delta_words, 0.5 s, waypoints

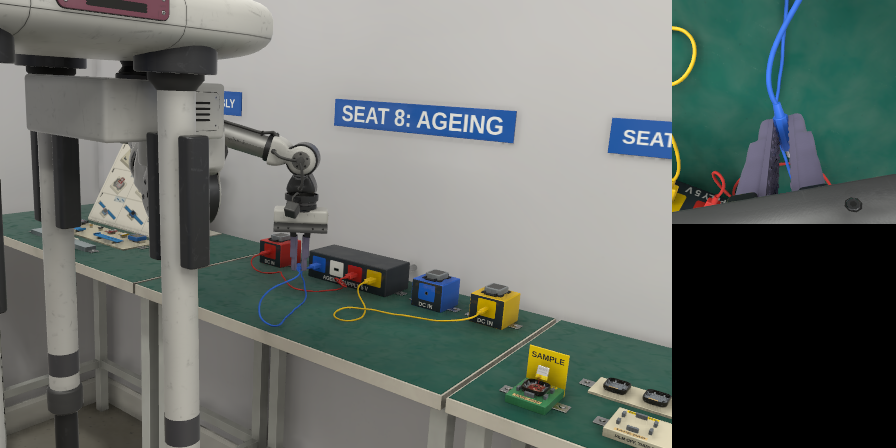R -59 375 1352, 0 100 0, -100 0 -6, 10. Base. Camera 466, 1 21 98, 100 -5 0

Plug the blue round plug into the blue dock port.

R right 193 up 4 near 30 cw 30 tipright 1 close 10 B500500500
